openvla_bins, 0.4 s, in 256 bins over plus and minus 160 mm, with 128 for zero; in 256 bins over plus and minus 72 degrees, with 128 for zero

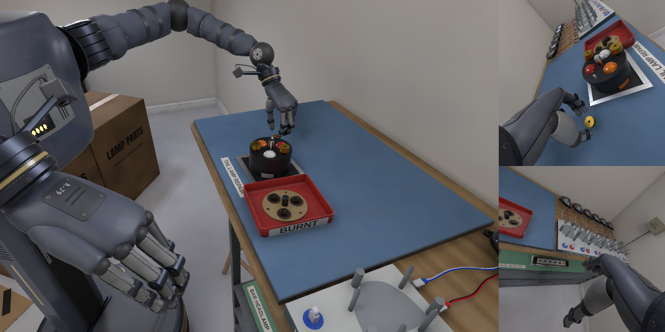R -135 117 328, -1 81 59, 98 11 -14, 96, tips 15 -12 123, 21 106 124, 4 106 125, -13 107 122, -28 104 102. L 86 -114 890, -1 81 59, -61 -48 64, 30, tips 15 -24 124, 24 -70 126, 7 -70 125, -10 -40 66, -21 -39 60. Base. Camera 497, 1 -81 -59

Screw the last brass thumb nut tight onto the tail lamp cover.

128 128 128 128 128 128 255 128 128 128 128 128 128 128 128 128 128 128 128 128 128 128 128 140 138 128 128 128 81 128 128 128 128 128 128 128 128 128 128 128 128 128 128 128 128 128 128
